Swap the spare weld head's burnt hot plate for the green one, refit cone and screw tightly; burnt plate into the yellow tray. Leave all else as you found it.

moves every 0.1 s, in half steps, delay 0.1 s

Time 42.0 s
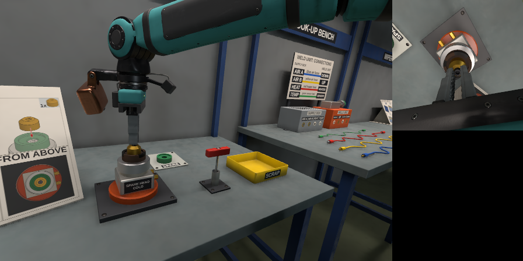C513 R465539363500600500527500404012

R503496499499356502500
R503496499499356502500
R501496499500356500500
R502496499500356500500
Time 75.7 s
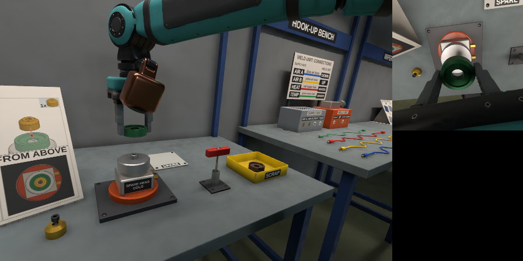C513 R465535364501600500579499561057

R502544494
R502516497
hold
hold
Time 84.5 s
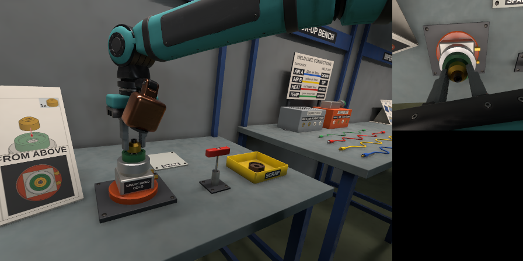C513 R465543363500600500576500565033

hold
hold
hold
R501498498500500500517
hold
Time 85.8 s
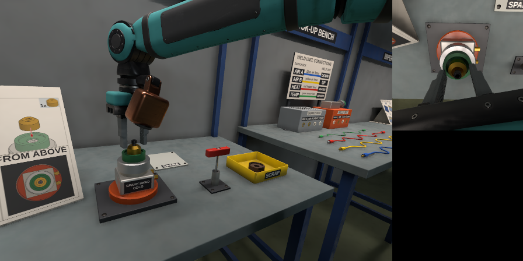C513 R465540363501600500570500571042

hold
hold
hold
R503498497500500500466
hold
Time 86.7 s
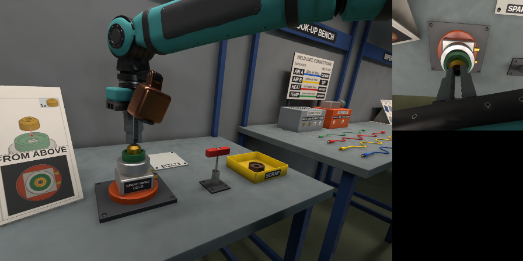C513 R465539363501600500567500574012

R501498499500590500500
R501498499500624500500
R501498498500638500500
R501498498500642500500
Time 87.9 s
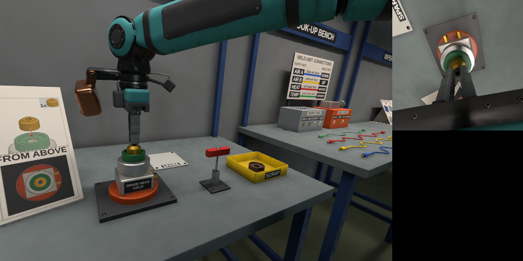C513 R465539363500600499538499407012

R500498500502644500500
R500498500502644500500
R500498500502644500500
R500498500503644501500
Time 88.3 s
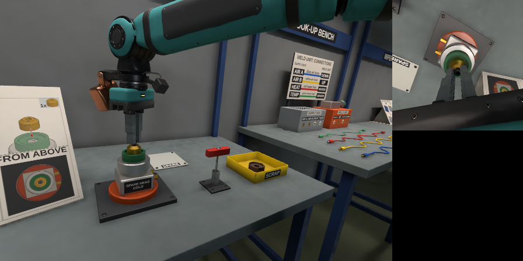C513 R465539363500600499458500409012

R500498500503644500500
R500498500503644500500
R500498500502644501500
R502498501502644501500
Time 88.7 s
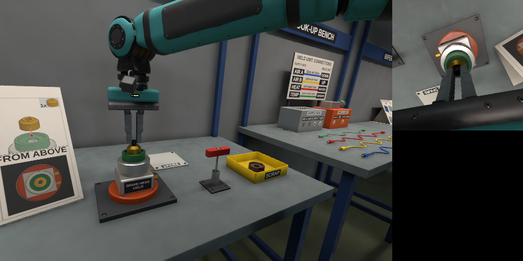C513 R465539363500600500405500468012

R502498500502644500500
R502498500500644500500
R502498499500644500500
R502498499500644500500
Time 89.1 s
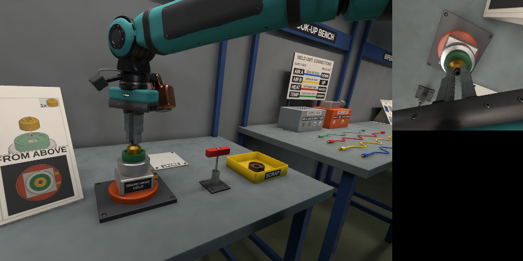C513 R465539363500600500412500547012

R502498499500644500500
R501498498500644500500
R503498499500644500500
R502498501500622500500
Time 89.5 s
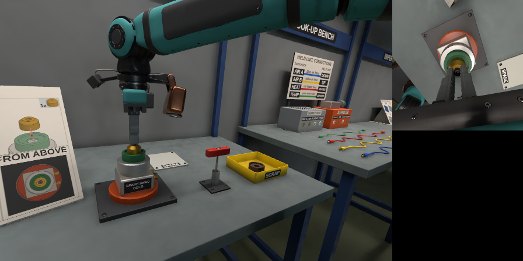C513 R465539363500600500474500597012

R502498500500580500500
R502498500500538500500
hold
hold
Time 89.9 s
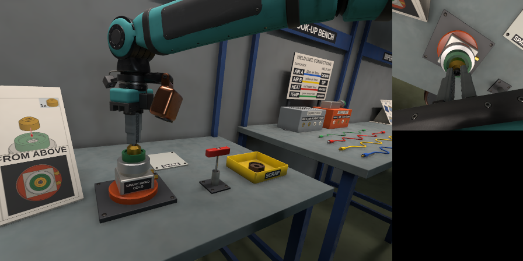C513 R465539363500600500528500596012

R502498499500500500492
R502498499500494500510
R502498499500458500500
R502498499500414500500
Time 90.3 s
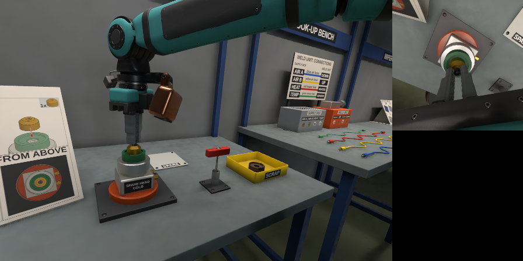C513 R465539363500600500528500596021

R501498498500378500500
R502498498500362502500
R502498498500358502500
R502496499499356502500
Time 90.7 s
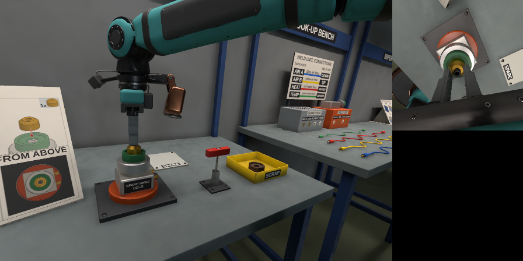C513 R465539363500600500464500593022

R503496499500356500500
R501496498502356501500
R503498497501356502500
R504496498501356502500
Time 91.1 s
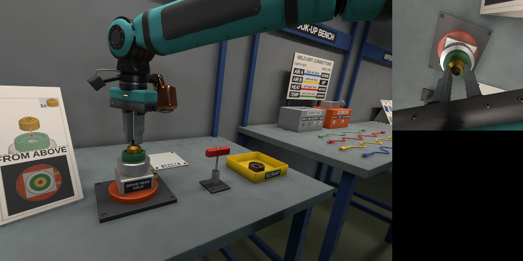C513 R465539363500600500407500538022

R504496499500356500500
R502496500500356500500
R502498498500356502500
R503498499499356502500
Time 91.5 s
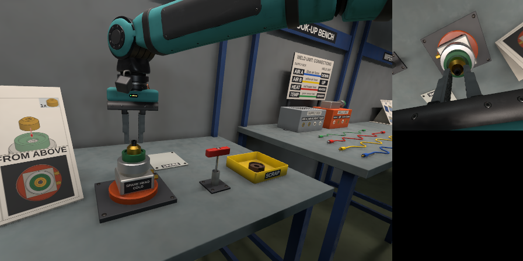C513 R465539363500600500409500458022

R504498498499356502500
R501496499500356500500
R502496499500356500500
R502496499501356502500
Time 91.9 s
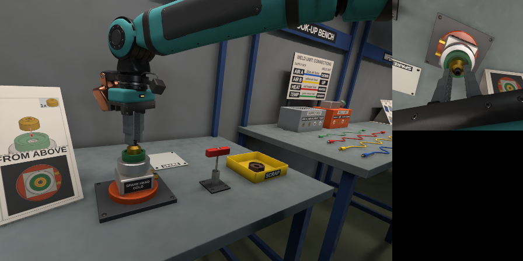C513 R465539363500600500468500405022

R504498499498356502500
R504498498498356502500
R502498498500356500500
R501496498500356500500
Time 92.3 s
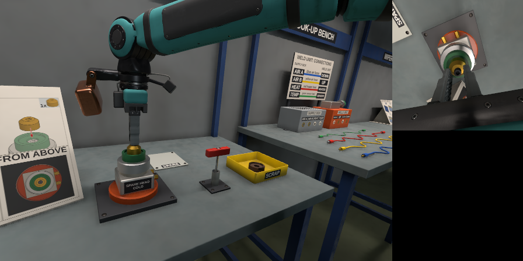C513 R465539363500600500547500412022

R501496498500356500500
R501496499500356500500
R502498499500356500500
R502498499500356500500
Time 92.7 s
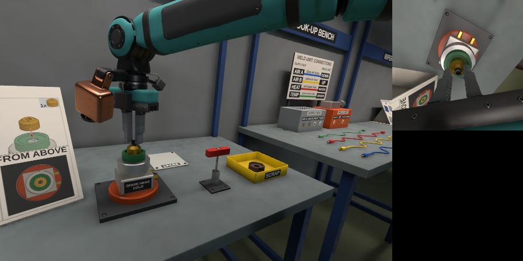C513 R465539363500600500597500474022

R502498500500356500500
R502496498500356500500
R502496499500374500500
R503496499500416500500
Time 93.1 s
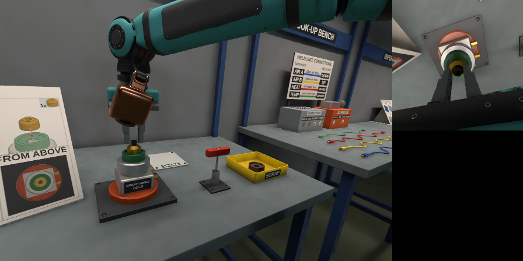C513 R465539363500600500585500553022

R503498500500474500486
R501498499500546500500
R503498497500600500500
R503498497500632500500
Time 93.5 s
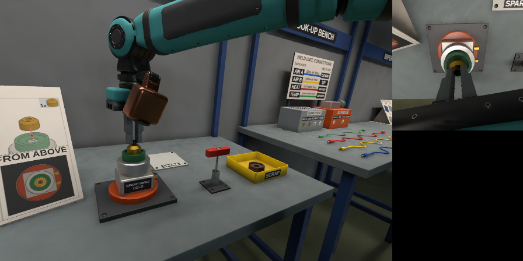C513 R465539363500600500578500562012

R502498497500642500500
R503498499500644500500
R502498498500644500500
R502498498500644500500
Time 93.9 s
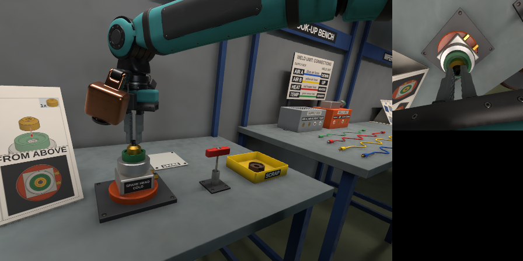C513 R465539363500600500599500488012

R501498498500644500500
R501498497501644502500
R500498497501644502500
R500498497501644501500
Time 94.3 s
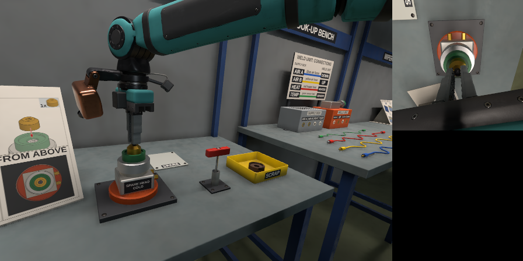C513 R465539363501600500559499419012

R501498498502644501500
R501498498502644501500
R500498500502642502500
R500498500500644502500
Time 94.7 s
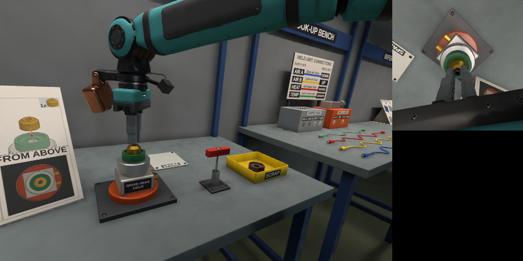C513 R465539363500600500481500402012

R500498500501644502500
R500498500500644500500
R500498500502644499500
R500498500501644498500
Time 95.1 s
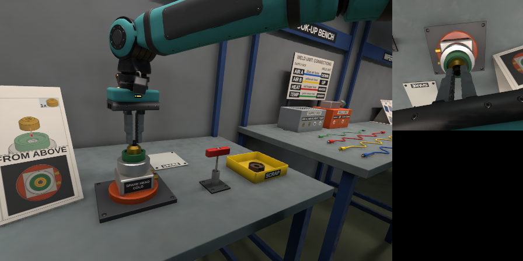C513 R465539363500600499416499446012

R500498500503644499500
R500498500502644501500
R502498500502644500500
R502498500500644500500
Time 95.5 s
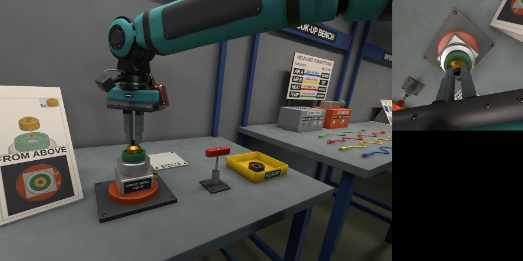C513 R465539363500600500403500525012

R502498499500644500500
R502498499500644500500
R501498499500644500500
R503498499500644500500
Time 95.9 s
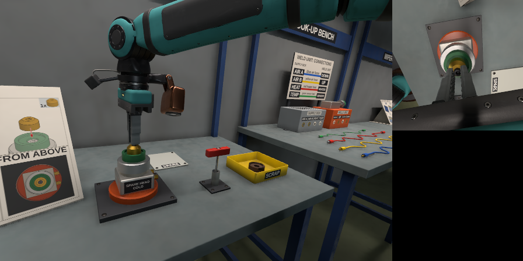C513 R465539363500600500452500588012

R503498499500642500500
R502498500500612500500
hold
R502498500500528500500
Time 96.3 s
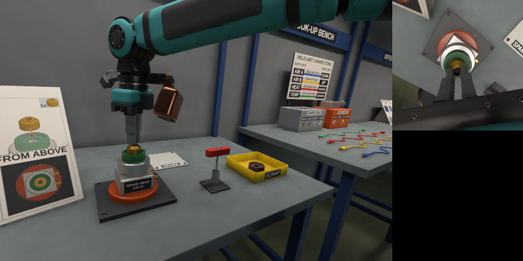C513 R465539363500600500523500597012

hold
hold
hold
R502498499500454500510
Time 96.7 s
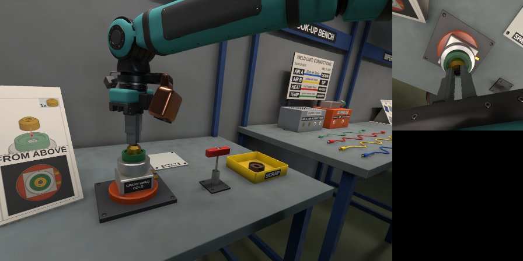C513 R465539363500600500530500595012

R502498499500408500500
R502498499500370500500
R502496498500358500500
R502496498500356500500
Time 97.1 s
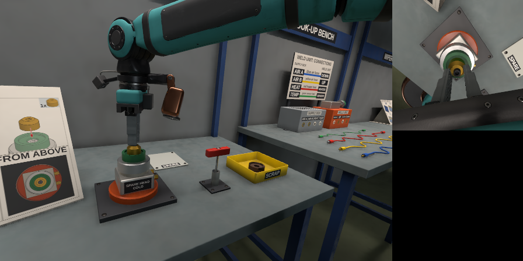C513 R465539363500600500482500598022

R502496499500356500500
R503498499501356503500
R503498497500356503500
R503498498501356502500
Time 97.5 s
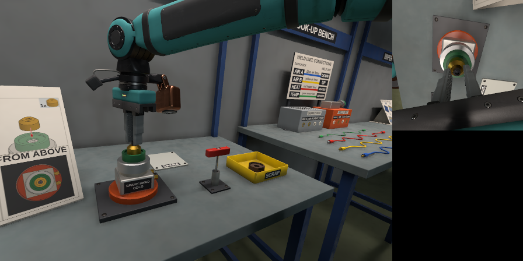C513 R465539363500600500416500554022

R502496499500356500500
R502496499500356500500
R502496498500356500500
R502498498500356502500
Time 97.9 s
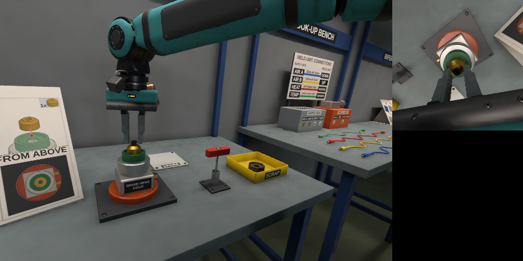C513 R465539363500600500403500475022

R503498497499356502500
R503498499499356502500
R503496500499356501500
R502496499501356502500
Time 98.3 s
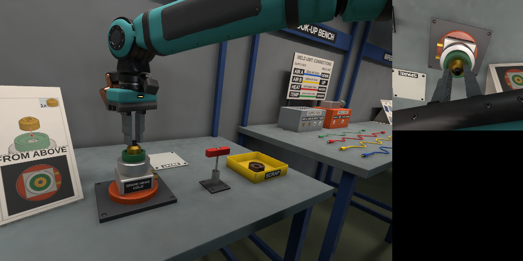C513 R465539363500600500452500412022

R502496499501356502500
R504498497500356502500
R502498498500356500500
R502498498498356500500
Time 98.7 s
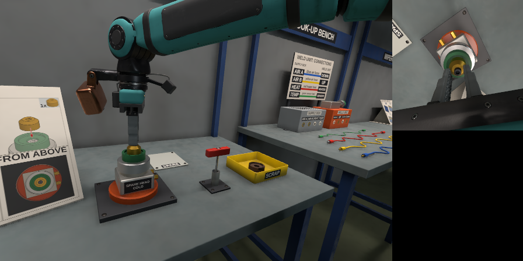C513 R465539363500600500531500405022

R503496499500356500500
R503496500500356500500
R503496500500356500500
R502498499500356500500
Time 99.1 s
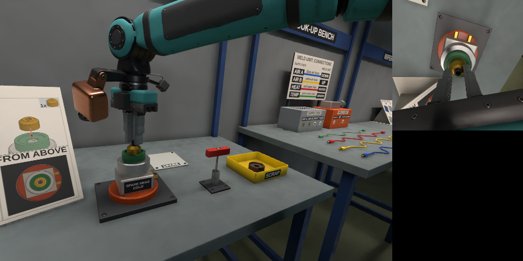C513 R465539363500600500590500457022

R502498499500358500500
R502498498500358500500
R502496498500356500500
R502498499500376500500
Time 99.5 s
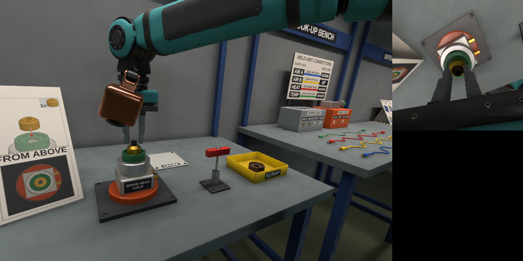C513 R465539363500600500593500536022

R503498499500418500500
R501498498500482500486
R501496499500552500500
R501496499499604499500
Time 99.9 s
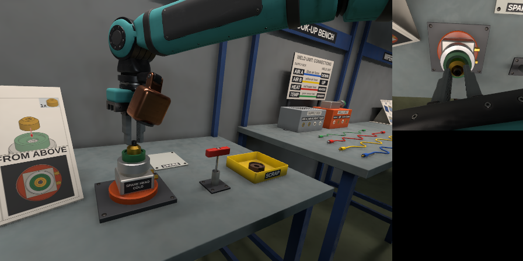C513 R465539363500600500571500570013

R503496497500634500500
R501496498500642500500
R503496499500644500500
R502496498500644500490
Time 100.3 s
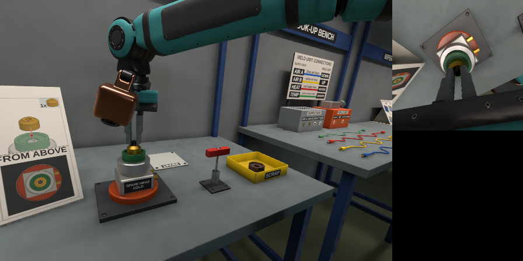C513 R465539363500600500600500506012

R502496498500644500500
R501496498500644500500
R501496497501644502500
R500496497501644502500
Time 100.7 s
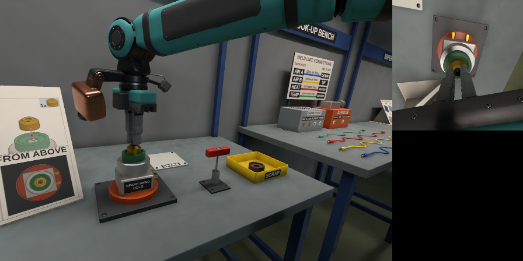C513 R465539363501600499573499432012

R501498498502644501500
R501498498502644501500
R501498498502644501500
R500498500502644500500
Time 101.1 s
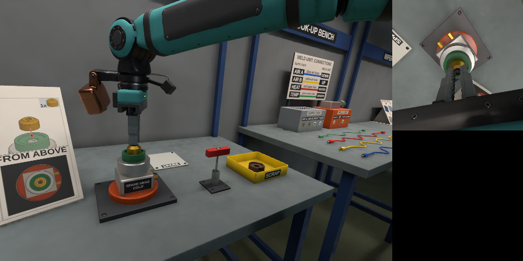C513 R465540363500600499500499400012

R500498500502644500500
R500498500500644500500
R500498500500644500500
R500498500501644502500
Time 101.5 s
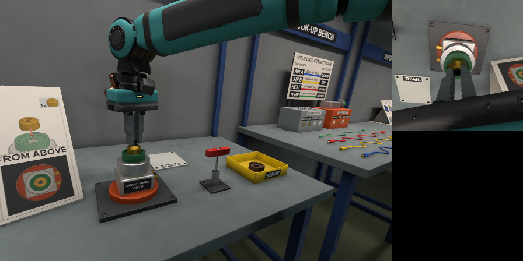C513 R465540363500600499427500432012

R500498500503644500500
R500498500503644499500
R502496500500644498500
R502496500500644500500
